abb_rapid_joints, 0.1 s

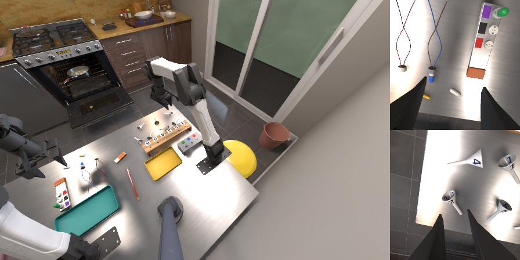R joints 5 33 67 76 90 -22, 453 -280 93, 7 1 -100, -45 89 -2, 34. L joints 1 26 74 81 90 0, 397 296 113, -3 0 -100, 0 100 0, 75. Camera -102 -45 637, 47 -37 -80, -61 -79 0
T_ROB_R: MoveAbsJ [5.2,33.4,67.1,75.7,89.7,-21.7], vmax, fine, tool0;
T_ROB_R: g_MoveTo 34.1;
T_ROB_L: MoveAbsJ [0.5,26.4,74.1,81.5,89.7,0.3], vmax, fine, tool0;
T_ROB_L: g_MoveTo 75.0;

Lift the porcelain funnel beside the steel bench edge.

T_ROB_R: MoveAbsJ [6.3,36.1,66.5,72.7,89.2,-28.5], vmax, fine, tool0;
